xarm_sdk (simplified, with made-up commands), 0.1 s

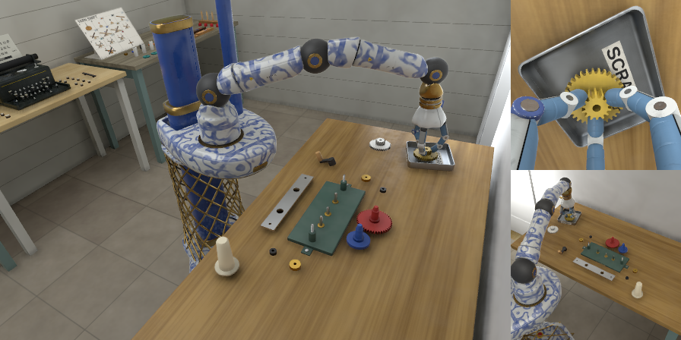R 562 443 880, 8 6 -99, 95 -31 6, 22, tips 0 -19 146, 17 9 145, -16 9 146. Base. Camera 1027 -524 1504, -68 46 -57, 60 79 -8
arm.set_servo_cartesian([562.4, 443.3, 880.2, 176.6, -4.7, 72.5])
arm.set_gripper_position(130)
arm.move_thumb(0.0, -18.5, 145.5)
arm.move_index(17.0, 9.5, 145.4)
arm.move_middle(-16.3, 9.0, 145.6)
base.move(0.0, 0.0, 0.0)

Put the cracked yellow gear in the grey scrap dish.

arm.set_servo_cartesian([563.3, 444.0, 868.9, 176.9, -4.3, 72.5])
arm.set_gripper_position(45)
arm.move_thumb(0.0, -16.0, 144.5)
arm.move_index(13.9, 8.0, 143.9)
arm.move_middle(-12.8, 7.5, 144.1)
base.move(-0.1, 0.1, 0.0)
